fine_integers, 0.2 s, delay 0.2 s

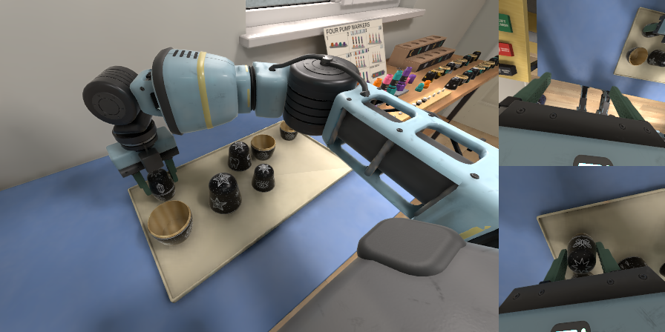R 611 -38 53, 0 1 -100, 9 -100 -1, 52. L 444 221 325, 0 0 -100, 0 -100 0, 110. Base. Head -34 45. Camera 254 -45 398, 59 -39 -71, -56 -83 0
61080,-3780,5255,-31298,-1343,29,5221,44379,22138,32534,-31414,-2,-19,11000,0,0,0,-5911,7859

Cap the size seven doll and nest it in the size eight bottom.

61072,-4258,7669,-31329,-1353,99,4035,44460,22140,32511,-31414,-4,-6,11000,2,0,0,-5909,7860
